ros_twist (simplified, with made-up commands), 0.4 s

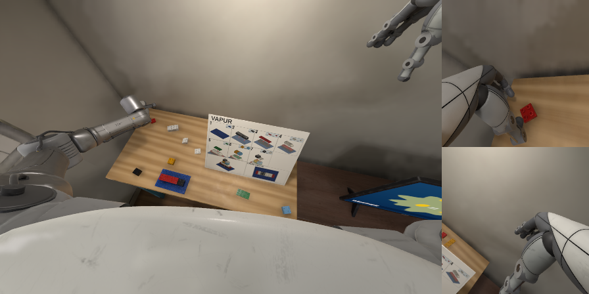R 510 -319 574, -1 -2 -100, 100 0 -1, 104, tips 9 -10 133, 25 112 135, 7 113 135, -11 113 131. L 709 505 47, 0 0 -100, -86 -51 0, 28, tips 15 -20 122, 17 -81 123, 7 -47 80, -11 -44 71. Base. Head 6 60. Camera 151 7 764, 47 5 -88, 10 -100 0

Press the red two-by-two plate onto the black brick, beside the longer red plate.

right_twist: {linear: {x: 0.000, y: 0.000, z: 0.000}, angular: {x: 0.00, y: 0.00, z: 0.00}}
right_gripper: {position: 0.104}
right_thumb: {thumb_x: 0.000, thumb_y: 0.000, thumb_z: 0.000}
right_index: {index_x: 0.000, index_y: 0.000, index_z: 0.000}
right_middle: {middle_x: 0.000, middle_y: 0.000, middle_z: 0.000}
right_ring: {ring_x: 0.000, ring_y: 0.000, ring_z: 0.000}
left_twist: {linear: {x: 0.000, y: -0.006, z: -0.046}, angular: {x: 0.00, y: 0.00, z: 0.00}}
left_gripper: {position: 0.028}
left_thumb: {thumb_x: 0.000, thumb_y: 0.000, thumb_z: 0.000}
left_index: {index_x: 0.000, index_y: 0.000, index_z: 0.000}
left_middle: {middle_x: 0.000, middle_y: 0.000, middle_z: 0.000}
left_ring: {ring_x: 0.000, ring_y: 0.000, ring_z: 0.000}
cmd_vel: {linear: {x: 0.000, y: 0.000}, angular: {z: 0.000}}
head: {pan: 0.00, tilt: 0.00}
